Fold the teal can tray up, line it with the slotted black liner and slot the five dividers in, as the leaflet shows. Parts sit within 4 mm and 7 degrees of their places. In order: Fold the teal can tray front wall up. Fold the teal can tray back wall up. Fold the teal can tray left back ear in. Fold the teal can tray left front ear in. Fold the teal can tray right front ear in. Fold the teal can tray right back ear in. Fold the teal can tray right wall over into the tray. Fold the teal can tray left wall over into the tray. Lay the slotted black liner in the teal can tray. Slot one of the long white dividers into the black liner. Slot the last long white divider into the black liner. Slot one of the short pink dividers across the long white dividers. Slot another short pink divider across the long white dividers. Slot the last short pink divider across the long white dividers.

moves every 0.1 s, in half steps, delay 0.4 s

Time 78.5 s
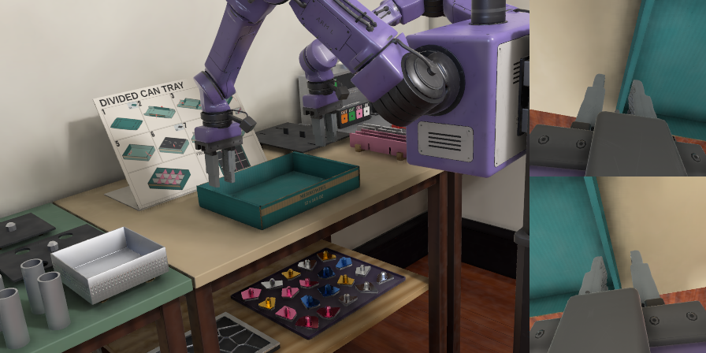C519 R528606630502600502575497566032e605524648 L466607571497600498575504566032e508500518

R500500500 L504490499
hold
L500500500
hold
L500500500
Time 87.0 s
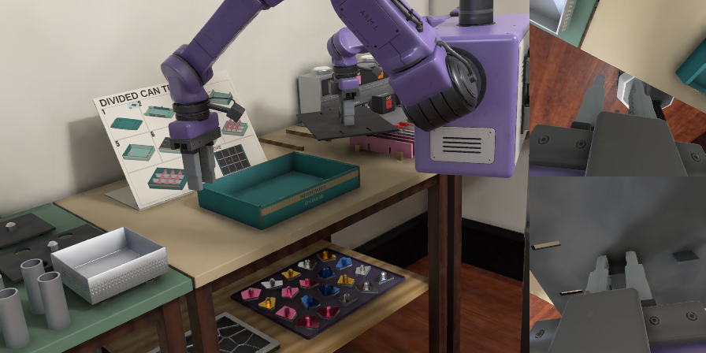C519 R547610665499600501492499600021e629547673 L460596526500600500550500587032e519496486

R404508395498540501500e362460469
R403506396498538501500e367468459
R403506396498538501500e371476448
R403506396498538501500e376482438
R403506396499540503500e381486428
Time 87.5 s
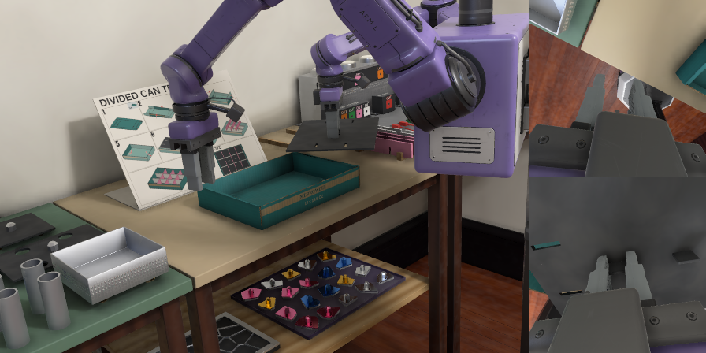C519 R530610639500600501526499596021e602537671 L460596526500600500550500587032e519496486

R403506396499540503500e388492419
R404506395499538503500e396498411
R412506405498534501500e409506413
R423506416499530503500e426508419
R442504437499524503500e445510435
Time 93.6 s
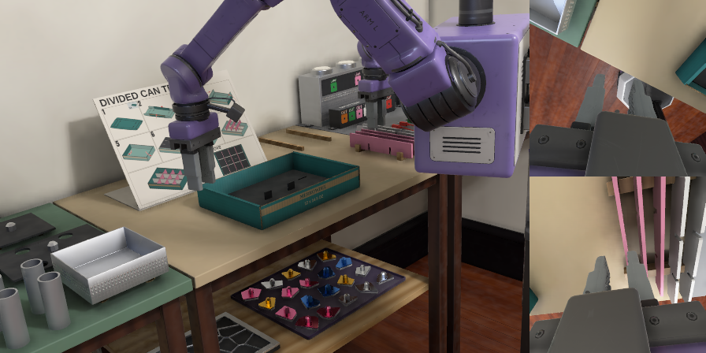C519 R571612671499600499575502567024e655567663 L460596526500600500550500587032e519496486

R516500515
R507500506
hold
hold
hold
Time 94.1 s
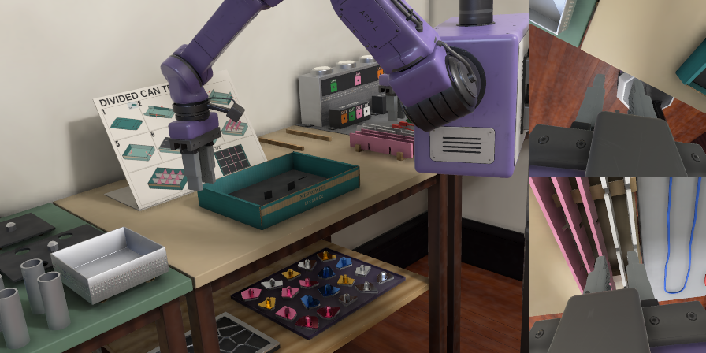C519 R584612682499600500575501567024e662574656 L460596526500600500550500587032e519496486

R508514505500502500491
R516528513
R522540517
R519546516
R512546510
R506544504
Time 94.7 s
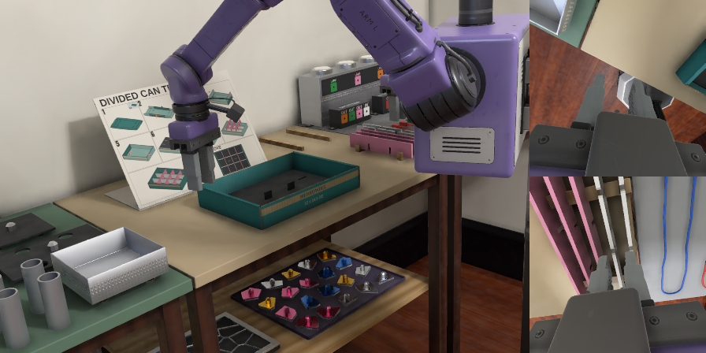C519 R585615683500600500575500566015e663575655 L460596526500600500550500587032e519496486

R503536501
R500528500
hold
R500506500
Re499510496
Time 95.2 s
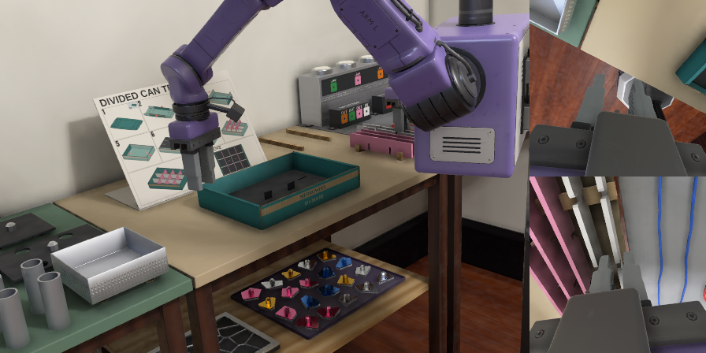C519 R588625686500600500575500566015e664579652 L460596526500600500550500587032e519496486

R500500500500500500491
hold
hold
R500500500500500500497
hold
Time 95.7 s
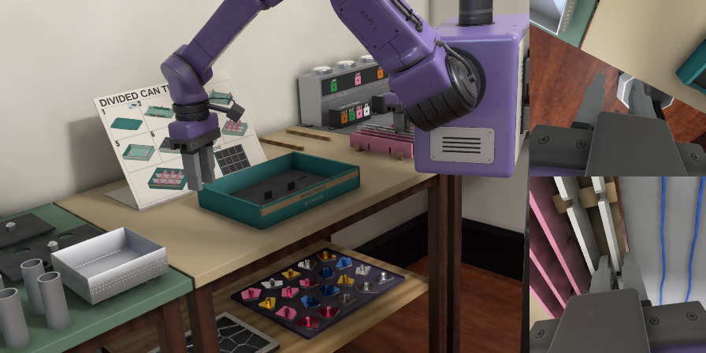C519 R588627686500600500575500566004e664580651 L460596526500600500550500587032e519496486

hold
R499500498500500500508
hold
R500498500
R500486500
R500470500
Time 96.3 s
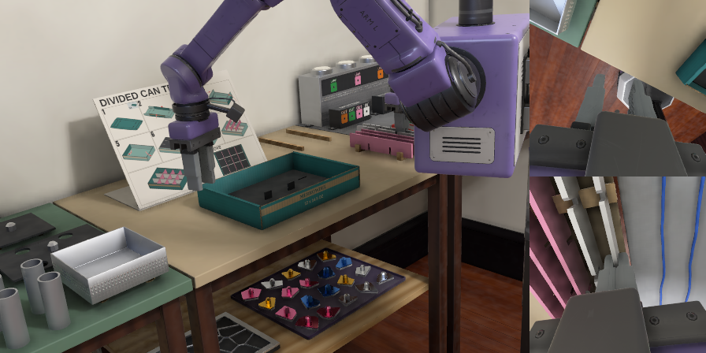C519 R588627686500600500575500566003e664580651 L460596526500600500550500587032e519496486

R500444500
R497424497
R478416481500490500500
R451426461499478498500
R421454438499462498500
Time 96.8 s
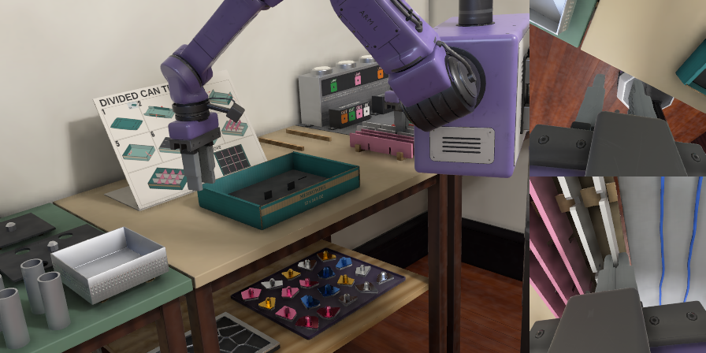C519 R588623686500600500575500566004e664578652 L460596526500600500550500587032e519496486

R400480423500454500500
R390498413500450500500
R387504410498448501500
R387504410499448503500
R387504410499448503500
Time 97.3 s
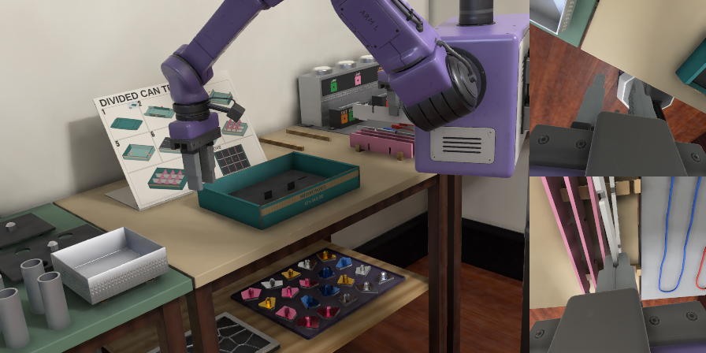C519 R578608678501600500564499577004e656567662 L460596526500600500550500587032e519496486

R387504410499448503500
R387504410499448503500
R385504411499446503500
R385504411499446503500
R385504411499446503500
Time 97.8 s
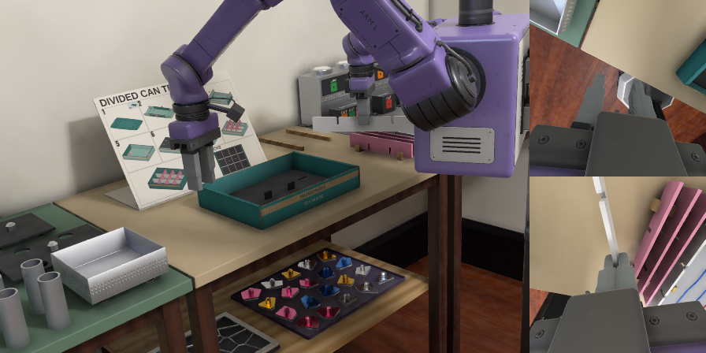C519 R552609658501600501528499596004e631545673 L460596526500600500550500587032e519496486

R387504410499448503500e364480462
R386504413499448503500e370496455
R385504411499448503500e375508447
R386504413499448503500e383514440
R388504414499450503500e391520432
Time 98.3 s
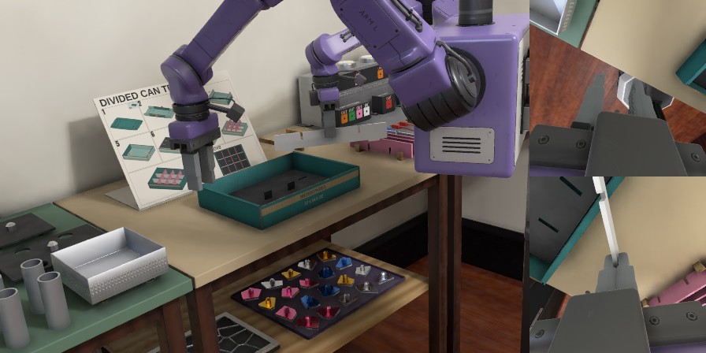C519 R527610637502600501486499599004e597532668 L460596526500600500550500587032e519496486

R401502424499454503500e407522435
R416502436499462503500e426522440
R438502455499472503500
R457502471499480503500
R476500488
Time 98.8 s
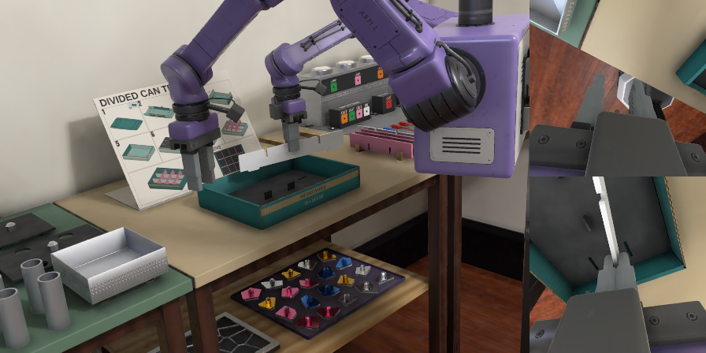C519 R501611617502600500449500586004e570535654 L460596526500600500550500587032e519496486

hold
hold
hold
hold
hold
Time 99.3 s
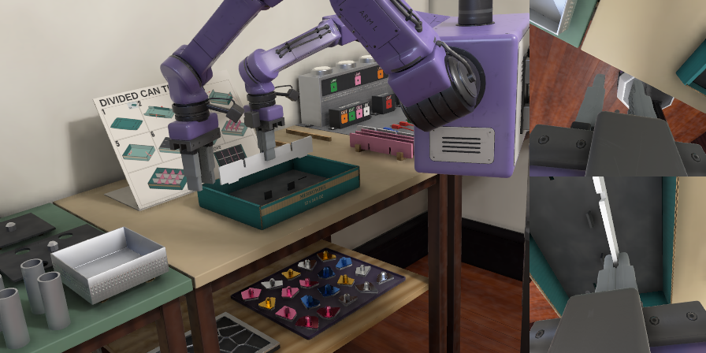C519 R490611608501600500434501575004e562538647 L460596525500600500550500587032e519496486

R498508501
R498520501501498502500
R496536501
R497544503
R499546503e494526500
R499542503e494526500
R500536500e493524498
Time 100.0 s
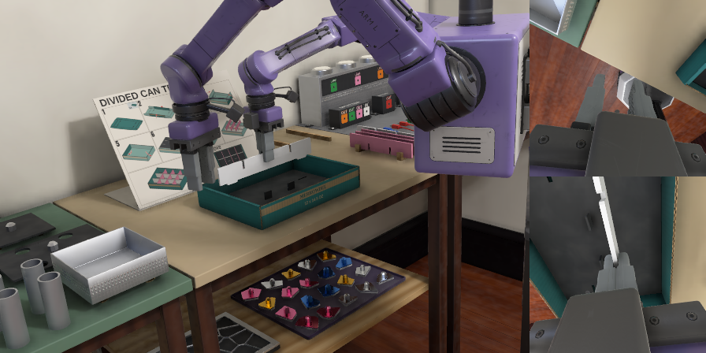C519 R490613609500600500434500575004e562539647 L460596526500600500550500587032e519496486

R500530500
R500522500
R500514500
R502508499
R503504497
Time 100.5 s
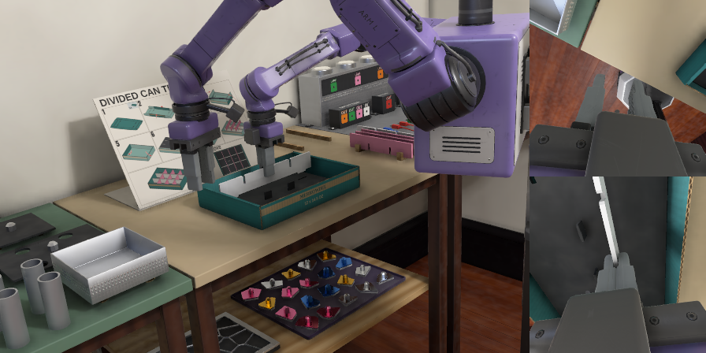C519 R489623609500600500433500574004e560544646 L460596526500600500550500587032e519496486

R505502496
R505502496
R505504496
R505502496
R504502494
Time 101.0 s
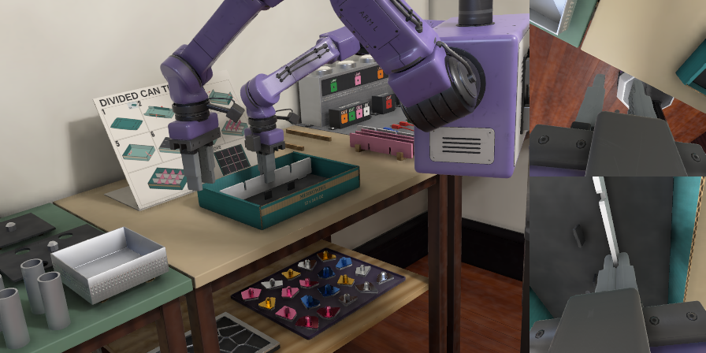C519 R489625609499600500433499575004e560545646 L460596526500600500550500587032e519496486

hold
R501502497
hold
R499502503
R498500505
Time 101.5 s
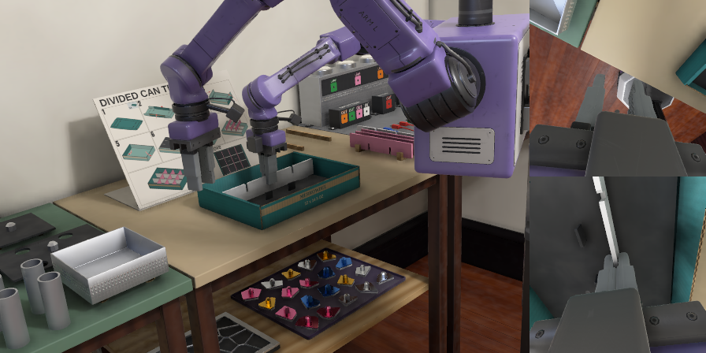C519 R490626608500600500433500575004e560545646 L460596526500600500550500587032e519496486

hold
hold
hold
R500500500500500500511
hold
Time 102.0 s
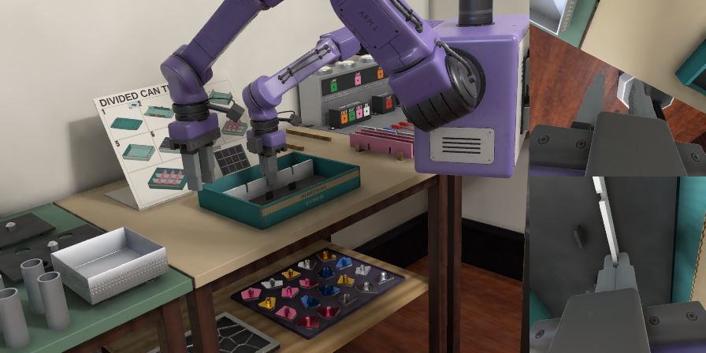C519 R490626608500600500433500574004e560545646 L460596526500600500550500587032e519496486

hold
hold
R500496500
R500478500
R503456501500502500500
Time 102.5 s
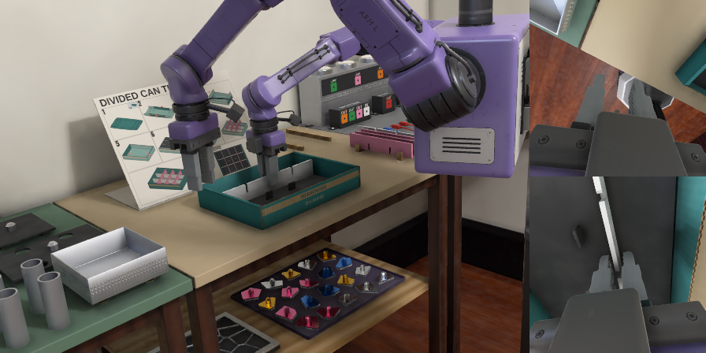C519 R490627608500600500433500575015e560545646 L460596526500600500550500587032e519496486

R518434514500510500500e525464520
R542426531502520499509e544454537
R573446558500536500500e571452558
R598472578500548500500e594462571
R613494590499556498500e610474576
R617500593499560498500e619484570
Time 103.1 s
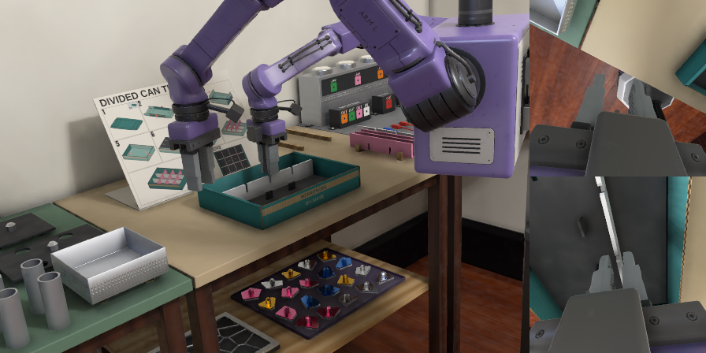C519 R493616610499600500438499578023e564539650 L460596525500600500550500587032e519496486

R618502592499560498500e626492561
R618500590499560498500e633500552
R620500589499560498500e640510543
R618500592499560498500e643528533
R618500592501558497500e648542523
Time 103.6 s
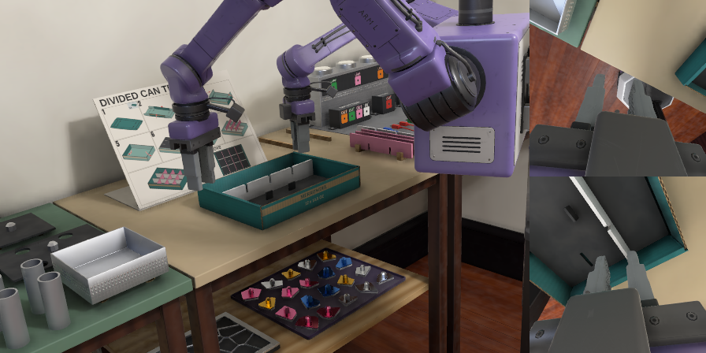C519 R517613630499600500475499597024e589533666 L460596526500600500550500587032e519496486

R618502592501558497500e652564511
R618502590499558498500
R618502590499560498500
R618502590499560498500
R615502589501558497500
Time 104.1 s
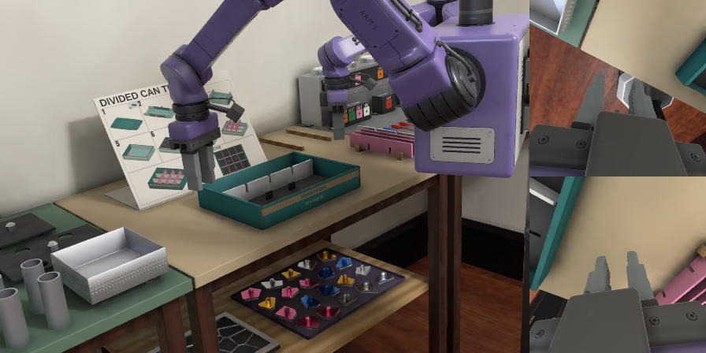C519 R543612651499600500521500598024e623540673 L460596526500600500550500587032e519496486

R606502582501552497500
R592502572500546496500
R569502553500536496500
R548502535501524497500
R527500520501512497500
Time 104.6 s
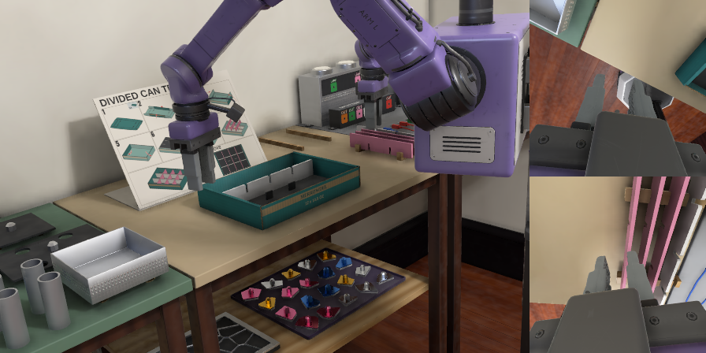C519 R569612671498600500562501579024e653566664 L460596526500600500550500587032e519496486

hold
hold
hold
R507514506502500499491
R515530511
